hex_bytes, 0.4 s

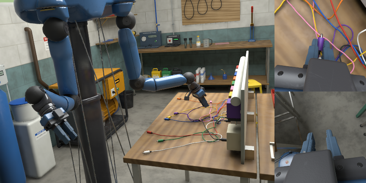R -304 429 976, 59 73 -34, -51 0 -86, 28. L 382 599 1693, 47 87 16, 32 0 -95, 13. Base. Camera 681, -3 27 96, 100 10 0

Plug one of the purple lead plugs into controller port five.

800800800800800800B279CEA2E9B04CC819D9BFFF800800800
